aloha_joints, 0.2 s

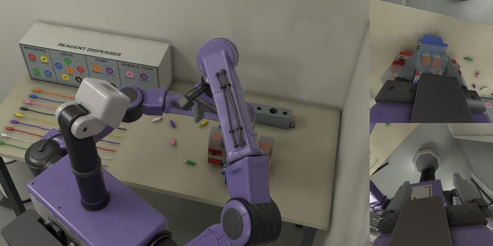R joints 165 30 66 86 32 -148 115, 333 -131 560, 0 0 -100, 0 -100 0, 94. L joints 96 2 78 59 -49 -100 -67, 571 -31 144, 0 0 -100, -45 89 0, 57. Torso joints 749. Base. Camera -290 -631 1414, 50 48 -72, 68 -74 -2
[1.672, 0.037, 1.366, 1.035, -0.847, -1.746, -1.164, 0.61, 2.874, 0.526, 1.154, 1.509, 0.555, -2.583, 2.014, 1.00, 0.749, 0.000, 0.000, 0.000]

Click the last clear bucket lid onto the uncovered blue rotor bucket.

[1.670, 0.037, 1.365, 1.034, -0.849, -1.744, -1.166, 0.50, 2.873, 0.526, 1.154, 1.509, 0.554, -2.582, 2.014, 1.00, 0.749, 0.000, 0.000, 0.000]
